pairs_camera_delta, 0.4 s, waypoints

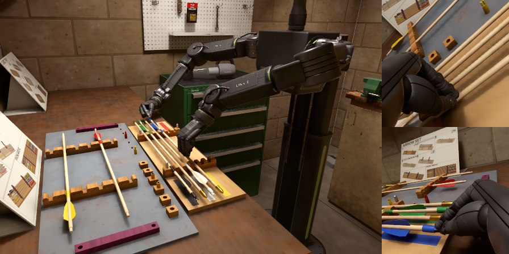R -187 -45 1217, 23 75 -63, -88 -11 -45, 0, tips 5 39 104, 15 38 104, 6 38 55, -8 36 48, -18 34 44. L -15 86 877, -2 94 35, 90 -14 42, 0, tips 13 -34 104, 21 -40 105, 5 -37 102, -8 -34 51, -18 -33 46. Base. Camera 445, 1 -93 -36

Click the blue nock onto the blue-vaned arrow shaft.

R: position x=-1 y=+1 z=+0 rotation rx=-0.3 ry=-0.3 rz=-0.3 thumb thumb_x=+8 thumb_y=+8 thumb_z=-2 index index_x=+1 index_y=-5 index_z=-2 middle middle_x=+0 middle_y=-1 middle_z=-1 ring ring_x=+0 ring_y=-1 ring_z=+0 little little_x=+0 little_y=+0 little_z=+0 | L: position x=+1 y=+15 z=+6 rotation rx=+0.4 ry=+0.4 rz=-0.4 thumb thumb_x=+0 thumb_y=-8 thumb_z=-2 index index_x=-2 index_y=+5 index_z=-2 middle middle_x=+1 middle_y=-2 middle_z=+1 little little_x=+0 little_y=+0 little_z=+0 | base forward=+0 left=+0 turn_left=+0.0
